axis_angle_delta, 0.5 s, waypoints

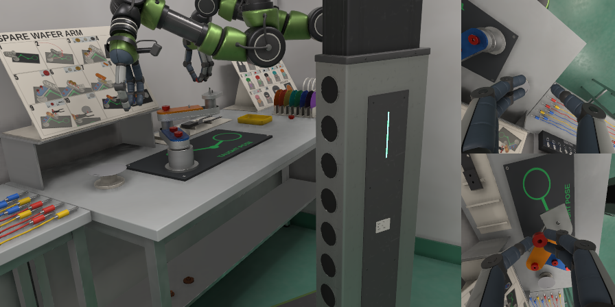R 378 258 231, 0 -1 -100, -91 -42 0, 15, tips 0 -16 146, 12 17 147, -12 16 146. L 81 541 231, 0 0 -100, -85 52 0, 40, tips 0 29 146, 12 -28 146, -12 -28 146. Base. Camera -924 743 403, 87 -39 -30, -42 -90 -6

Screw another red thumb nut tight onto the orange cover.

right position: -3.9 5.7 -4.0; rotation: 0.05 0.00 1.00 15.5; gripper: 0.0; thumb: 0.0 1.1 -0.4; index: 0.0 -1.1 -0.4; middle: 0.0 -0.7 -0.2
left position: 0.0 0.0 0.0; gripper: 4.0; thumb: 0.0 -0.1 0.0; index: 0.0 0.0 0.0; middle: 0.0 0.0 0.0
base: 0.0 0.0 0.0
